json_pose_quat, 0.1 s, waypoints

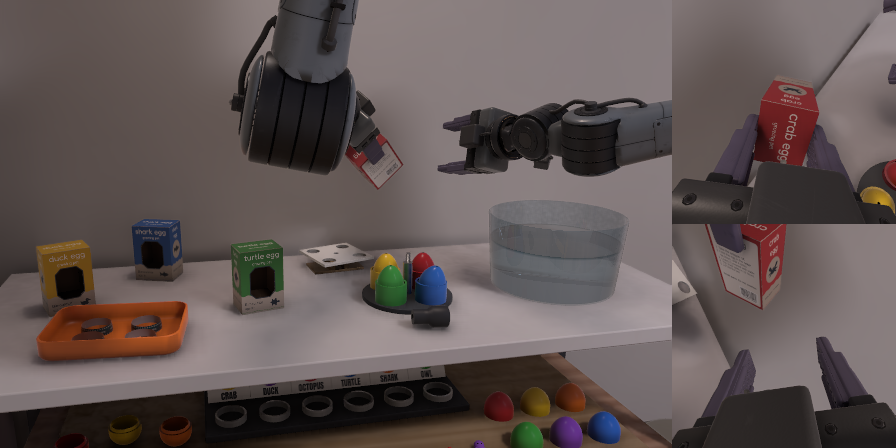R 474 -20 232, 93 28 -22, 28 -20 94, 64. L 512 125 235, 70 -49 -52, -71 -48 -51, 50. Base. Camera -522 402 371, 95 -21 -25, -21 -98 0
{"right": {"position": [0.474, -0.020, 0.232], "rotation": [0.301, 0.548, 0.557, 0.547], "gripper": 0.064}, "left": {"position": [0.512, 0.125, 0.235], "rotation": [0.005, -0.706, 0.509, -0.492], "gripper": 0.050}, "base": [0.000, 0.000, 0.000]}

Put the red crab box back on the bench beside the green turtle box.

{"left": {"position": [0.515, 0.166, 0.222], "rotation": [-0.082, -0.836, 0.325, -0.434], "gripper": 0.047}, "base": [0.001, 0.001, 0.000]}
